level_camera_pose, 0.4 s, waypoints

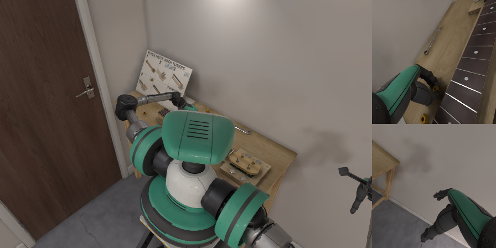R 619 804 513, 1 100 0, 67 0 74, 96, tips 15 -11 123, 24 105 124, 6 105 125, -10 40 66, -21 39 59. L 33 1010 1190, -1 100 0, -98 -1 -20, 9, tips 16 -34 124, 24 -56 125, 6 -60 125, -10 -41 56, -22 -41 52. Base. Camera 1890, 0 65 76, 100 0 0
R655701378501600500567500574096t500500500i500500500m500500500r500500500l500500500 L508752547499600500402499480009t500500500i500500500m500500500r500500500l500500500 B500500500

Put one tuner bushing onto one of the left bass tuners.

Rt500499500i500501500m500501500 L514733541499600500405499469000t500485495i499505498m500509496r500498499
